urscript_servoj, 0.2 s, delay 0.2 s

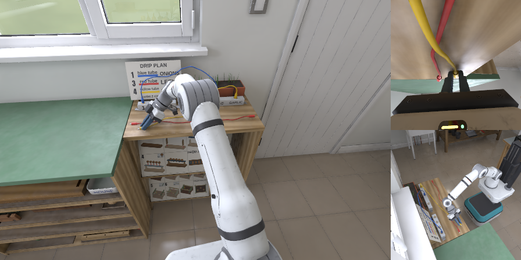R joints -9 51 69 48 74 65, 688 255 16, -18 69 -70, -97 -24 1, 13. Torso joints 307. Camera 6 134 566, 73 -14 -66, -19 -98 0
servoj([-0.1514, 0.8854, 1.1978, 0.8295, 1.2834, 1.1373])
rq_move(226)
set_torso([0.307])

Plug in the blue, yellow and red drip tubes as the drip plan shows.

servoj([-0.1518, 0.8779, 1.1764, 0.8013, 1.2970, 1.1436])
rq_move(254)
